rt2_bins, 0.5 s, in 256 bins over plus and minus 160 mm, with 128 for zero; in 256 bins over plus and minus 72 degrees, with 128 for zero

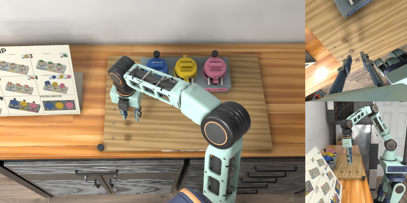R 410 251 103, -10 -3 -99, -26 -96 6, 35. Base. Camera -56 187 1239, 42 -1 -91, -1 -100 1

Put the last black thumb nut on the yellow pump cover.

0 74 199 113 133 131 169 190 128 128 128
